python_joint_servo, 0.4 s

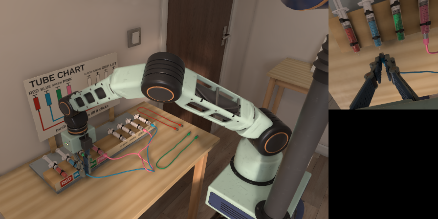R joints -56 55 -39 82 38 57 8, 521 307 77, -1 0 -100, 0 -100 0, 10. Torso joints 364. Base. Camera -118 660 781, 53 -66 -53, -76 -64 4
arm.servo_j([-0.971, 0.953, -0.675, 1.428, 0.661, 1.001, 0.133])
arm.gripper.move(0.010)
torso.move(0.364)
base.move(0.000, 0.000, 0.000)

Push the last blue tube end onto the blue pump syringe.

arm.servo_j([-0.945, 0.976, -0.670, 1.377, 0.658, 1.023, 0.138])
arm.gripper.move(0.000)
